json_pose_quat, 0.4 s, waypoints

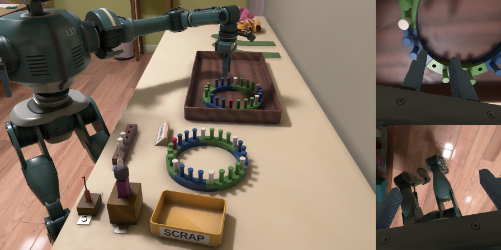R 294 -252 227, 0 0 -100, -28 -96 0, 110. L 370 541 111, 0 1 -100, 49 -87 0, 32. Base. Camera 1136 -317 554, -65 56 -52, 65 76 0
{"right": {"position": [0.294, -0.252, 0.227], "rotation": [0.000, 0.990, -0.142, 0.001], "gripper": 0.110}, "left": {"position": [0.370, 0.541, 0.111], "rotation": [0.003, -0.967, -0.254, -0.003], "gripper": 0.032}, "base": [0.000, 0.000, 0.000]}

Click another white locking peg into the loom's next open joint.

{"left": {"position": [0.384, 0.385, 0.110], "rotation": [0.003, -0.999, -0.054, 0.000]}}
